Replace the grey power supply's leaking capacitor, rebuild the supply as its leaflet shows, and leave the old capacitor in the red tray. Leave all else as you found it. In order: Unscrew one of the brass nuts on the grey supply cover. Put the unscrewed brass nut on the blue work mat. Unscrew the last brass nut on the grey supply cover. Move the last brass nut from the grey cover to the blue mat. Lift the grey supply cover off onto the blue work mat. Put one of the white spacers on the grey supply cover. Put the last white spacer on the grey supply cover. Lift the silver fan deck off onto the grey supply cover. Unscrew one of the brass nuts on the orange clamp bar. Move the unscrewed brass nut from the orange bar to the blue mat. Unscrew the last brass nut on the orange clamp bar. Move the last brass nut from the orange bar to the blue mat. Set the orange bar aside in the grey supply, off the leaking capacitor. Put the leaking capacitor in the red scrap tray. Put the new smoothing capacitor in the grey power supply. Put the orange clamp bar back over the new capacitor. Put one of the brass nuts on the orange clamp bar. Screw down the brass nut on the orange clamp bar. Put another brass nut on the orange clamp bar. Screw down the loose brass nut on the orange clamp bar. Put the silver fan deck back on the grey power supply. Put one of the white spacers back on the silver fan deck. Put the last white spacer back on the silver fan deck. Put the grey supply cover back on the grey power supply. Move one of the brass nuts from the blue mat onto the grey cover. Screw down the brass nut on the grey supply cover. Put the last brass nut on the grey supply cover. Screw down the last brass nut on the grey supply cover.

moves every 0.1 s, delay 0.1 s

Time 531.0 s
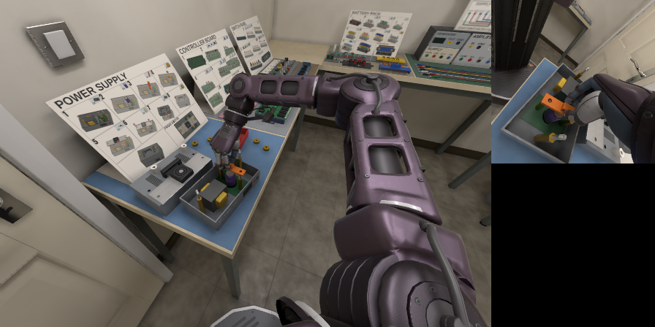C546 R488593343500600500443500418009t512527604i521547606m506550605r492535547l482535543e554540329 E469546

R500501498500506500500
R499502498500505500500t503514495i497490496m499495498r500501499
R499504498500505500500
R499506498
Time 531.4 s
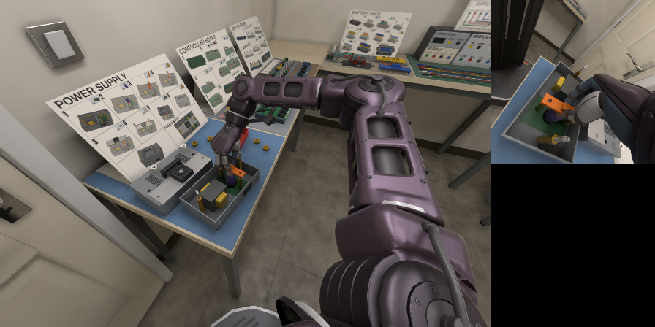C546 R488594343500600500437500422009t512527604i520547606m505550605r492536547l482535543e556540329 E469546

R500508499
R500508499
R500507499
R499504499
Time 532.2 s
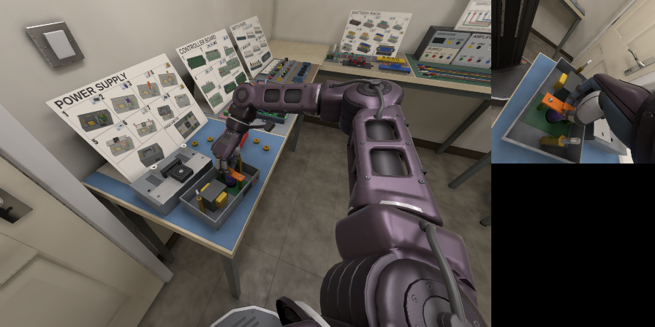C546 R488598343500600500436500423009t512526604i519547606m505550605r492536547l482535543e556542329 E469546

Rt500501500i500499500m500499500
Rt500498500i500502500m500502500
R500499499t500496500i500504500m500505500
R500491499t500490500i500514500m500512500r500500501l500500501
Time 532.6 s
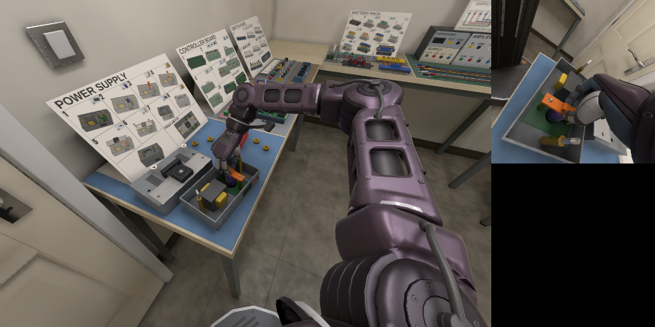C546 R488598343500600500436500423014t512524604i519549606m505551605r492536547l482535543e556542329 E469546

R499482499t501490500i500514499m500510500r500497503l501498502e501489498
R498473500500502500500t501495500i500510499r500499504l500499504
R497471504500505499500r500497504l500499503
R493479516500513499500i501500500r500500506
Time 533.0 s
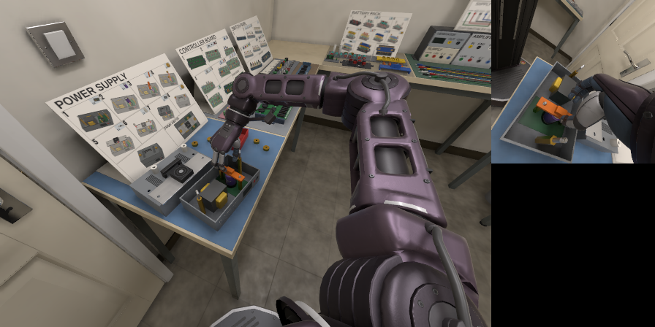C546 R487591343500600500434500424033t512516604i519562605m505561605r492534550l482533546e556539328 E469546

R487492529500523500500t500501500l500500503
R482505540500532500500
R480514546501538500500e487502504
R479518549501540500500l501500502e482502505
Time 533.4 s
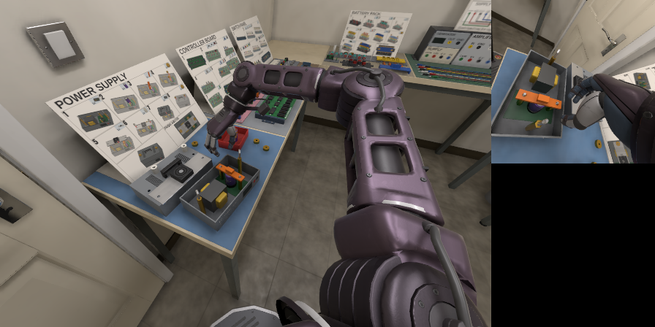C546 R481590358500600499410500457032t513517604i520562605m505561605r492534555l482533549e551538329 E469546

R478518549501541500500e479503505
R478519549501541500500
R478519550501541500500
R478519551501541500500
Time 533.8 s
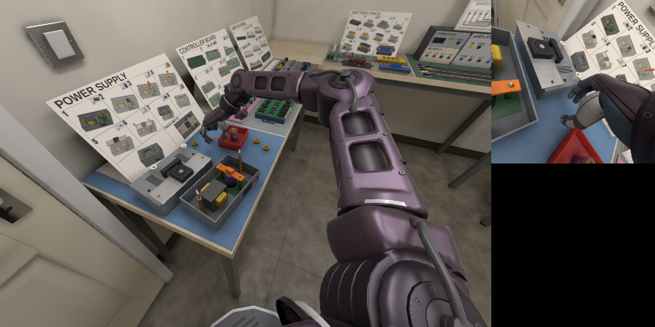C546 R474596375500600499400500503032t513517604i520561605m505561605r492534555l482533550e544539331 E469546

R478519550501541500500
R480520545502537500500e456517502
R483520538502532500500e458523499
R488518526502522500500
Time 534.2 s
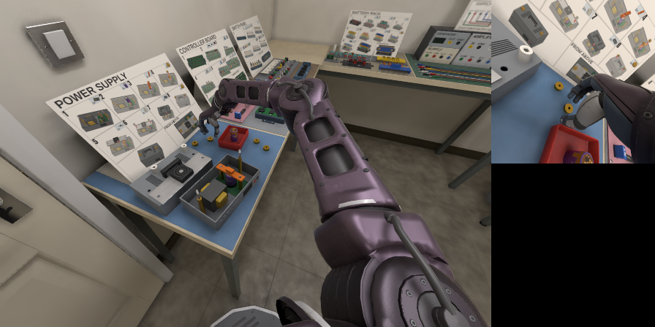C546 R465604396500600499418501557032t513517604i520561605m505561605r492534555l482533550e524546332 E469546

R493514515501513500500
R497508506501506500500
R499503501501503500500
hold
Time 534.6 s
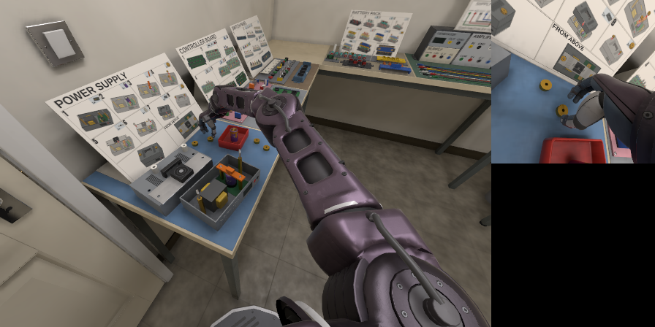C546 R463608400500600499425500566032t513517604i520561605m505561605r492534555l482533550e518551332 E469546

hold
hold
R500506499
R500513498
R500516498
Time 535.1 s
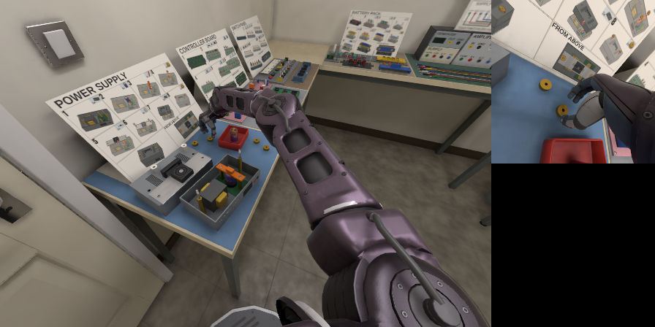C546 R463609400500600500426500567032t513517604i520561605m505561605r492534555l482533550e518551332 E469546

R500513499
R500508499
hold
hold
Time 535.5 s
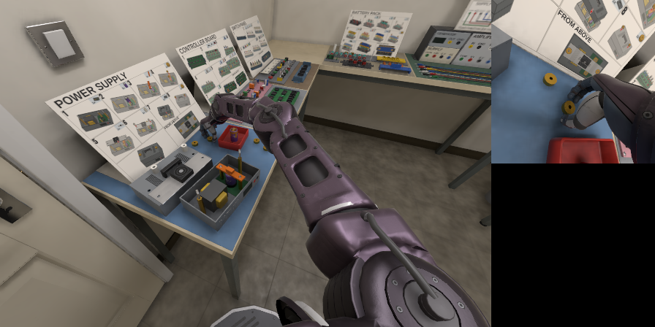C546 R463615400500600500425500567032t513517604i520561605m505561605r492534555l482533550e517555331 E469546

hold
hold
Rt500505500i500496500m500496500
hold
Ri500496500m500496500
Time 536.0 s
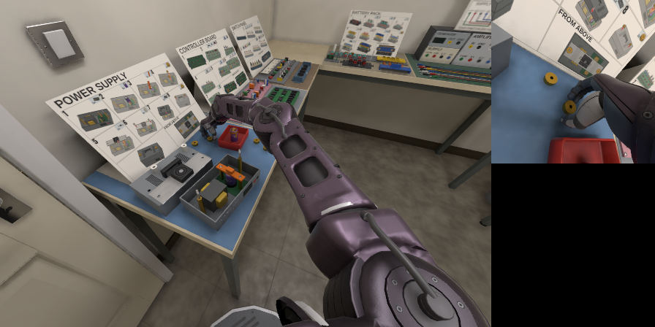C546 R463615400500600500425500567026t513520604i520559605m505559605r492534555l482533550e517555331 E469546

Rt500504500i500496500m500496500
Rt500503500i500496500m500496500
Rt500504500i500496500m500496500
Rt500499500i499496500m500498500
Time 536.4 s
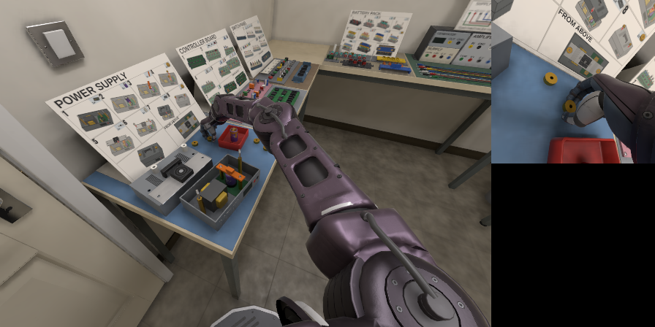C546 R463615400500600500425500567019t513523605i521555605m505555605r492534555l482533550e517555331 E469546

Rt500501500i499500500m500499500
Rt501508498i499497499m500497499r500500499l500500499
R500498498t501516495i499495498m500495497r500500497l500500498
R500491498500499500500t502519494i499492498m500492497
R500482496500497500500t501517495l501500498
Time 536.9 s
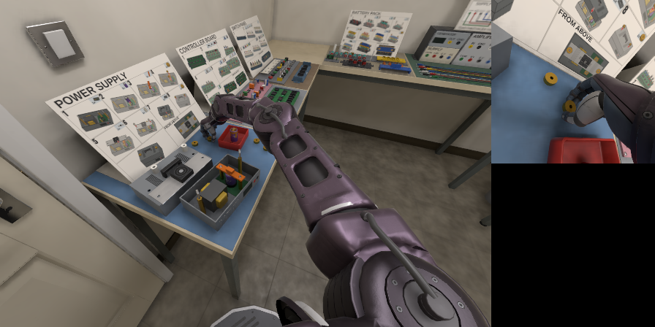C546 R463614400500600500425500567017t513525604i520554605m505554605r492534554l482533549e517554331 E469546

R503476486500487500500i499491497m500491497r500500498l501500498
R507474474500476500500r500500498
R513477463500466500500r500500498l500500498e540482503
R514480457500460500500r500500498l500500498
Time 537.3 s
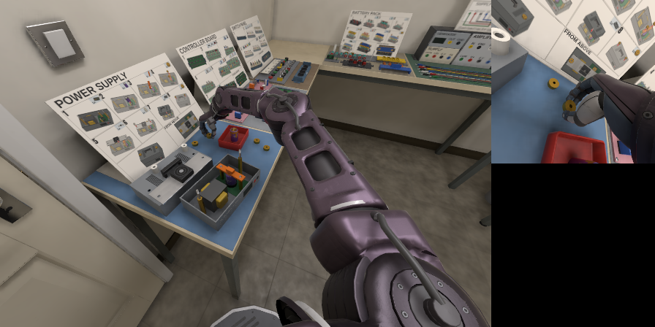C546 R465606394500600500413500549016t513525604i520553605m506554605r492534551l483533547e529547333 E469546

R514482453500456500500
R514484453500455500500r500500498l500500498
R514485453499454500500
R515486453499454500500e511497499
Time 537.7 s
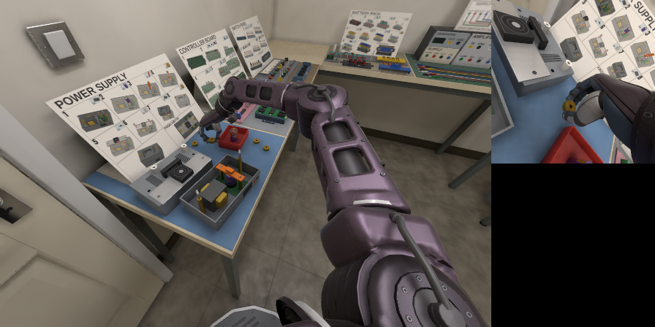C546 R471599376500600501400500492016t513525604i520553605m506554605r492534549l482533545e540547332 E469546

R514486452499454500500r499501499l500501499
R515486453499455500500
R513487456499459500500e502493500
R512488461499463499500e499478497
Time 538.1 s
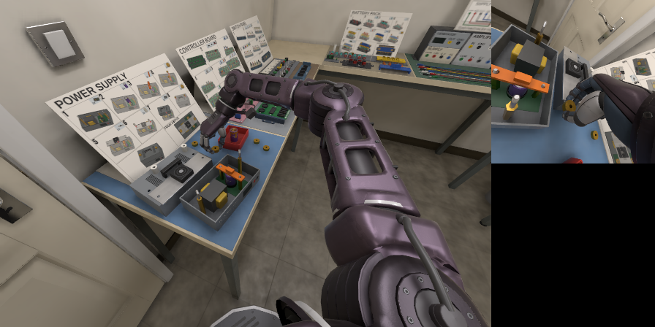C546 R477594359500600501422500437016t513525604i520553605m506554605r491535548l482534543e543544332 E469546

R509491470499472499500i499493498r500501499l500501499e495473497
R506493480500481500500e494475497
R503497489e496487499
Re499493499
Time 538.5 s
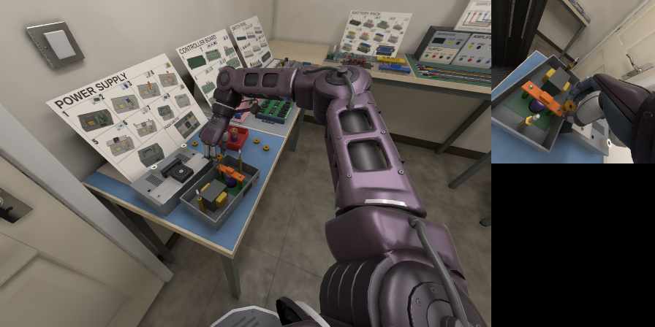C546 R480591349500600501448500414016t513525604i521553605m506554605r491536547l482535543e542535331 E469546

R500500498499499499500
R499499499
hold
hold
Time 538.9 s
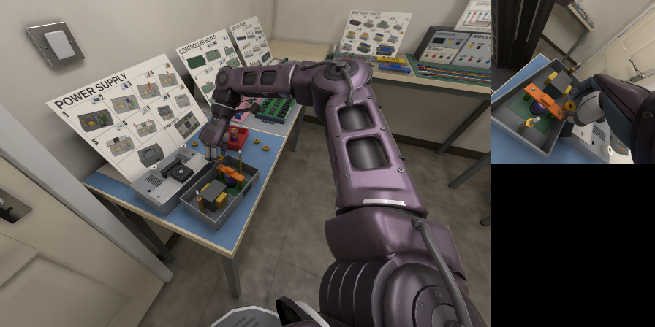C546 R481591348500600500450500414016t513525604i521553605m506554605r491536547l482535543e541535331 E469546

hold
R500503499
R499507500
R499511500
R499512499
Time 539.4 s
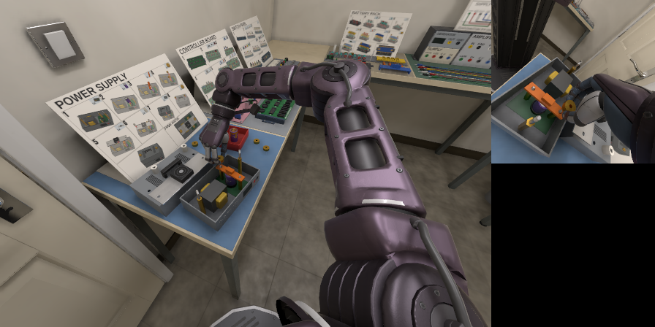C546 R480593348500600500450500413016t513525604i521553605m506554605r491536547l482535543e540536331 E469546

R500510499
R500508499
hold
hold
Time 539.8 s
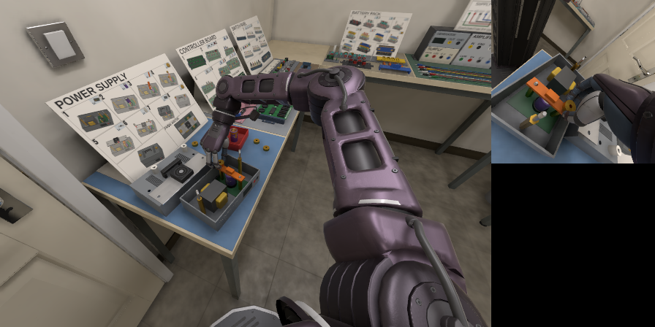C546 R480597348500600499450500414016t513525604i521554605m506554605r491536547l482535543e540538332 E469546

hold
R499499499501511500500
R499499499501524500500
R500499499501538500500e536503494
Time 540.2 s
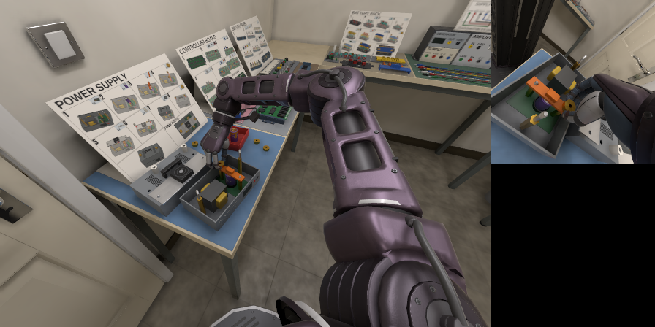C546 R480597348501600500446500416016t513525604i521554605m506554605r491536547l482535543e541538331 E469546

R500499499500548500500
R500499499500554501500
R500499499500554501500e536492486
R500499499500548501500
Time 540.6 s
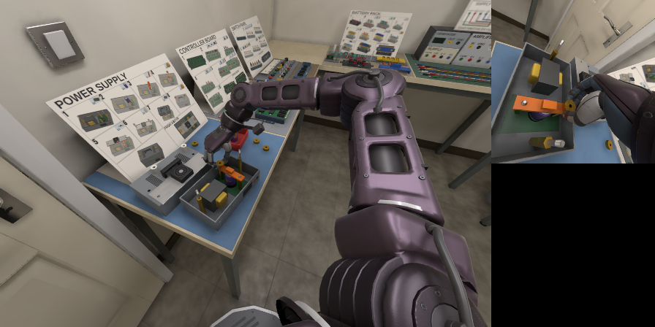C546 R481597349501600500405501470016t513525604i521554605m506554605r491536547l482535543e559536327 E469546

R499499499500542500500
R499499499500538500500e503476492
R500499498500537500500e502486495
R500500498499536500500t503517495i498492498r500501500e504502499
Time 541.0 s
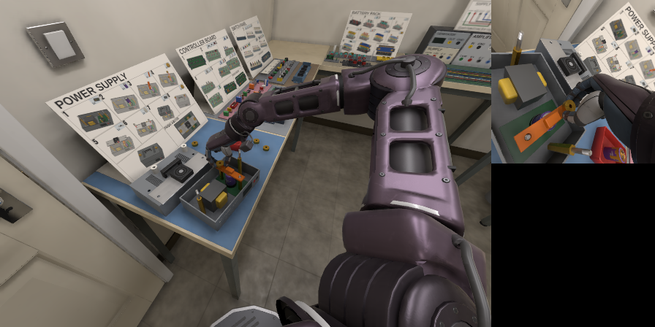C546 R481597348501600500403501526016t512525604i521554605m506554605r491536547l482535543e562529324 E469546

R500500499500539500500e503515503
R500500499500545500500e497522507
R500499499501551500500
R499499499500555500500
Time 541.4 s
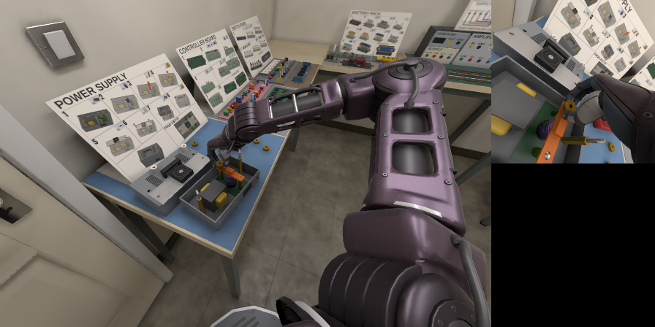C546 R481597348500600499431501573016t513525604i521554605m506554605r491536547l482535542e560535326 E469546

R499499498500556500500e457487511
R499499498500556499500e444470506
R499499498500555499500e436458498
R499498498500556498500e431456490
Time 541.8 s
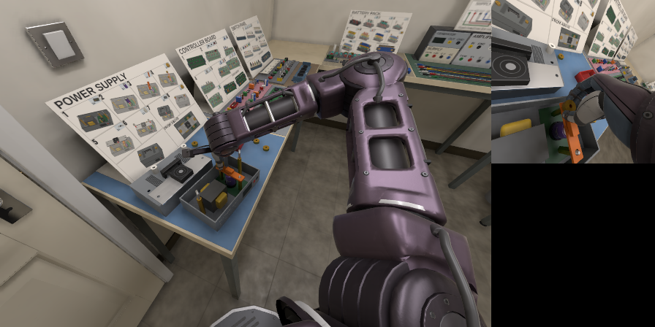C546 R480597348499600499499501600016t513525604i521554605m506554605r491536547l482535542e541525328 E469546

R499498498500556498500e431461484
R499498498500556498500e432467478
R499497498501551499500e445479480
R499497498501533500500
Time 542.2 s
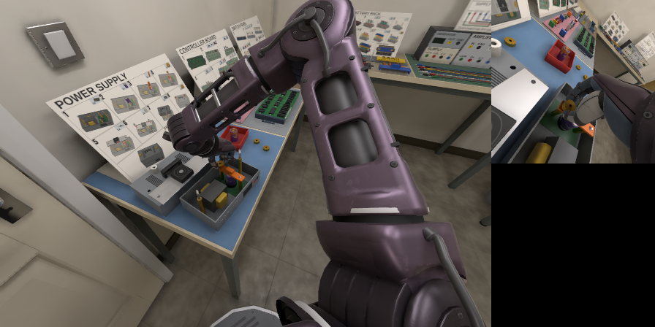C546 R481597348500600500567500574016t513525604i521554605m506554605r491536547l482535542e516513321 E469546

R499497498500514500500
hold
hold
Rt502515495m499491496
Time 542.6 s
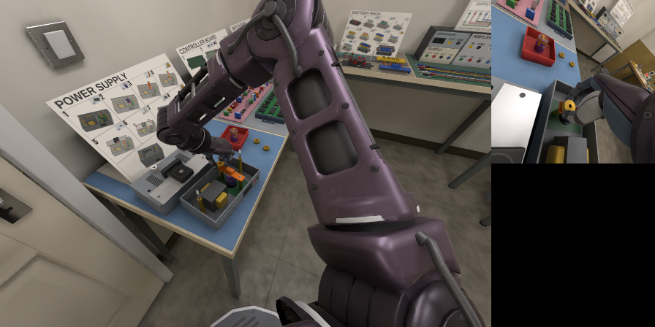C546 R481597348500600500581500559016t513525604i521554606m506554605r491536547l482535542e514513320 E469546

R499498499500498500500t501507498i499496499m499496498
R499498500500492500500t500499500i500501500m501500500
R500495500500472500500t500497500i500503500m501502500e515489497
R500492499500451500500t500496500i500504500m501504500e532486497
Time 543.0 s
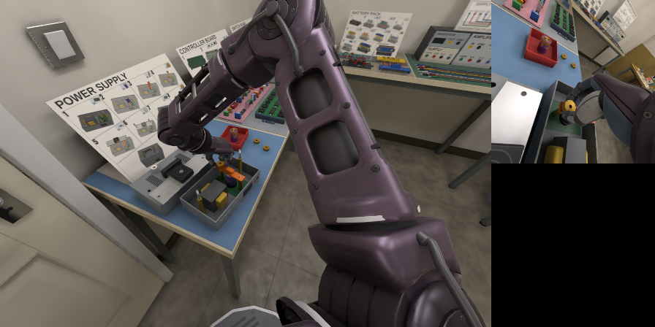C546 R481597348500600500571500571020t513523605i521555606m506556606r491536547l482535542e516511320 E469546

R500493498500438500500i500504500e554498506
R500497497500437500500r500500501l500500501e572523517
R499500498500437501500i500501500r500498503l500499503e584546520
R500500499500436501500i500499500m499500500r500497504l501497503e585559513
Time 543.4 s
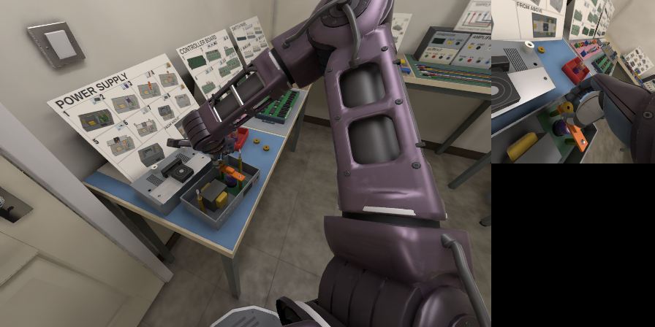C546 R480595348501600499504501600026t513521605i521559606m506559606r492536548l482535543e533512323 E469546

R501499500500437501500r500499504l500499503e573557502
R501499500501440500500r500500503
R501500500501445500500i499500500r500500503l500500502
R499500500500451501500r500500503
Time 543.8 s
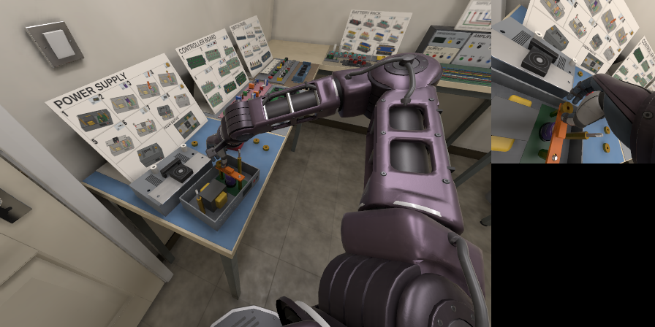C546 R480594348501600500422501563025t513521605i520558606m505559606r492534553l481534547e562532324 E469546

R499500501500455501500r500500502e512517499
R499500501500455501500r500500502l500500501e505529504
R500500500500454500500l500500501
R500500499500452500500l500500501
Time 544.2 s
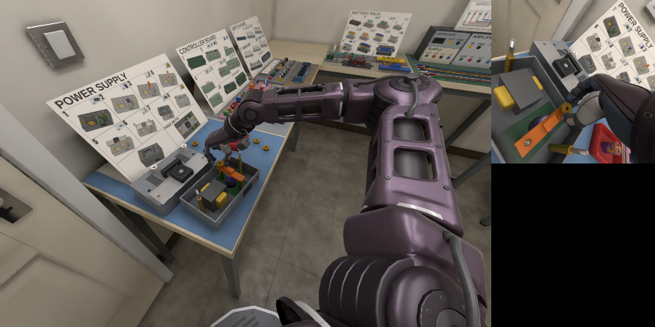C546 R480595348501600500400501507025t513521605i520558606m505559606r492534555l482533548e564540325 E469546

R499500498500445500500l501500501
R499501498500442501500l501500501
R499503498500449501500
R499504499500460501500l500500501e468502509
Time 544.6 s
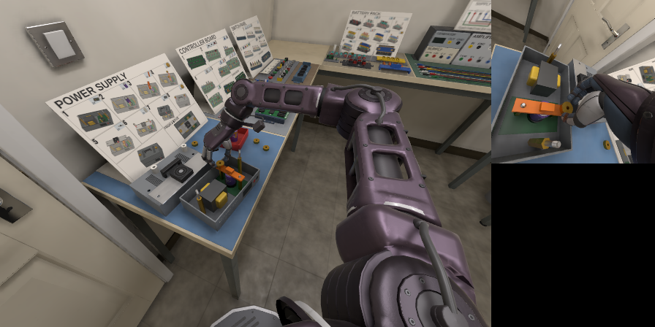C546 R480595348500600500421500439025t513521605i520558606m505559606r492534555l482533549e553546330 E469546

R500504499500467500500e468491507
R499503498500472499500e469481504
R500501499501482499500
R500500499
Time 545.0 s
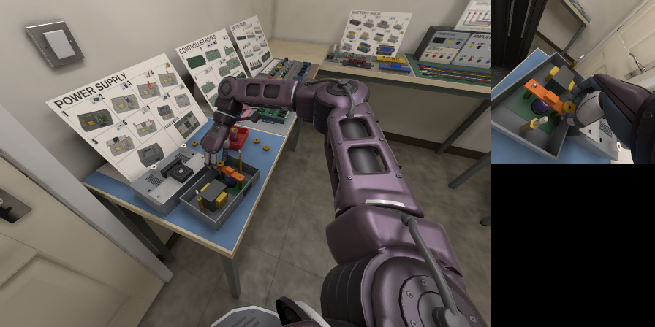C546 R480597348500600500449500414026t513520605i520558606m505559606r492534555l482533550e542542332 E469546

hold
hold
R499499499500501500500t500503500i500497500m500497500
Rt500505500i500494500m500494500
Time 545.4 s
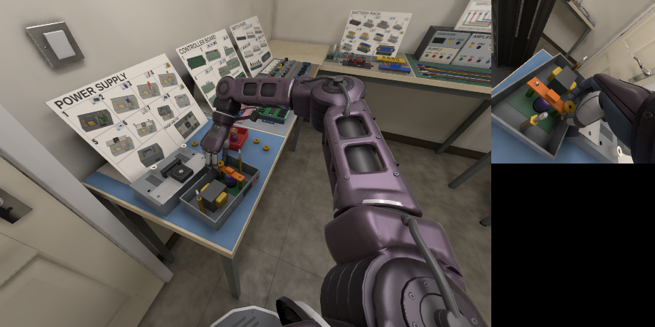C546 R480597348500600500450500413025t513520605i520558606m505559606r492534555l482533550e542542332 E469546

R499500499500502500500t500505500
Rt499500500i500494500m500494500
R500500498500502500500t500502499i500497499m500499499
R500500499500503500500t500507498i500495498m500497498r500500499e502495499
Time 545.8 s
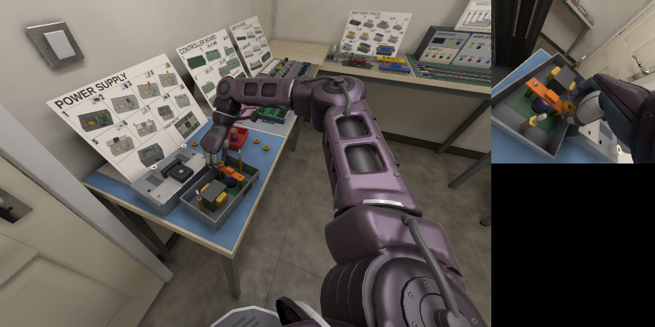C546 R480597348500600500448500415019t513521605i520554606m505553606r492534555l482533550e542542332 E469546

R500500499500513500500t501514497i499494498m500496498r500500497l500500498e512494497
R500499499501526500500t502517496i499492498m500494498l501500498
R501499499501542500500m500494498
R500499499500552500500t503511497i499494498m500496498r500500498l501501498e541490487
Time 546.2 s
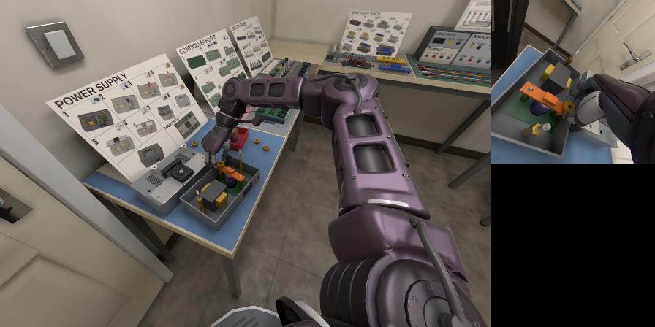C546 R480597348501600501423501436017t511524605i521554606m505553605r492534553l482533548e550540330 E469546

R500500498500556500500t504511497i498493498m500495498r500500498
R500500498500556500500t504514496i498492497m500494497r500500498l500500498e529484486
R499499498500550501500i498491497r500500498l500500498
R499499498500543501500t504515496r500500498
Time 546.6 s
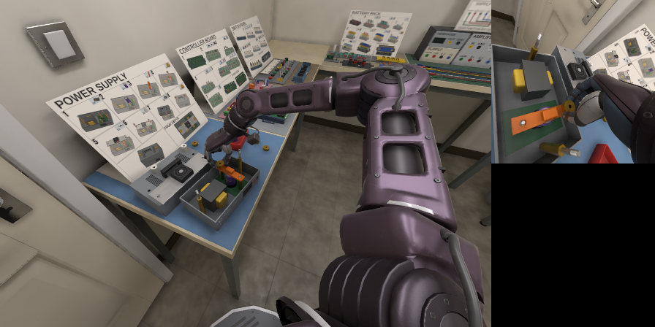C546 R480597348501600500400501496017t511524604i520554606m505553605r492534551l482534546e560535326 E469546

R499499497500538500500r500500498l500500498e502478493
R499499497500538500500t505515495r500501498e502493497
R499500497500540500500e503511502
R499499498501543500500e499518506
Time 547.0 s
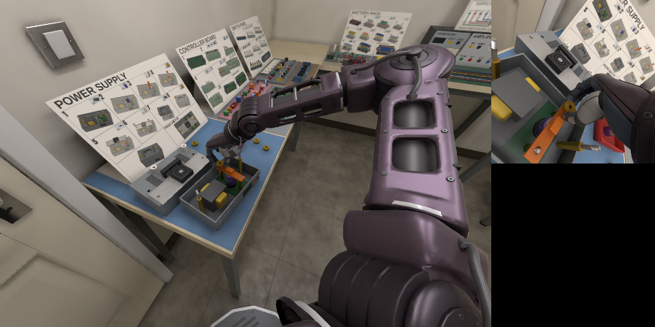C546 R480597348501600499415501553016t512525604i520553605m505554605r492535548l482534544e562530324 E469546

R499499500501549500500t505514496i499492498m499491497r500501499l500501499
R499499500501556500500
R499499499501560499500e454486511
R498499498501561499500e438468505
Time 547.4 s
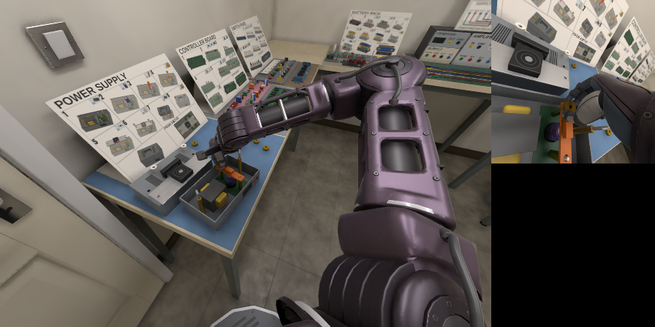C546 R480597348500600499471501596016t514525604i521553606m504553605r492536548l482534543e552531328 E469546

R498499498501561499500e429459497
R499499499501561499500e424457487
R500499499500562498500e426463480
R500498499500561498500e433474478
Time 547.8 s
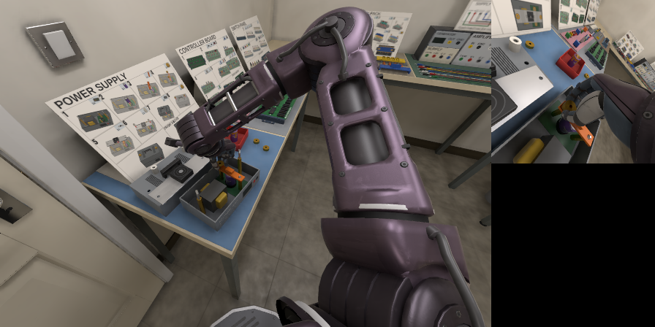C546 R481597348500600499550501586016t515525604i521553606m504553605r492536547l482535543e525515324 E469546

R499498499501545499500t501514496i498491497m501493498r499501499l500501500
R498498499501522500500e479497493
hold
R499499498
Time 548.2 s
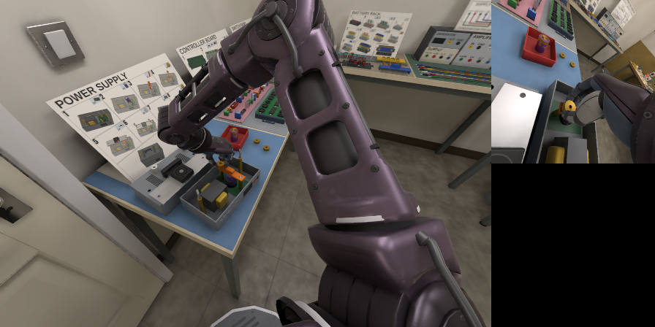C546 R481597348499600500581501559016t514524604i520553605m505554606r491536547l482535543e513512320 E469546

hold
Rt501509497i499495498m500495498
R499499498500497499500t500502500i500499500m500499500
R499498499500489500500t500498500i500501500m500501500
R499494499500468500500t500496500i500503500m500503500
